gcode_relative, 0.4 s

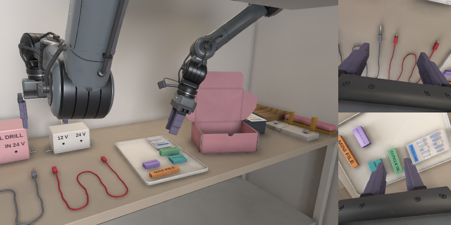R 451 -84 98, 11 32 -94, 95 -33 0, 37. L 542 295 155, 0 0 -100, -4 -100 0, 94. Base. Camera -241 382 380, 81 -53 -26, -54 -84 3

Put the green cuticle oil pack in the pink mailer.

T1 G91 G1 X0.4 Y6.6 Z-11.9 A-0.1 B0.0 C8.0 S37.0
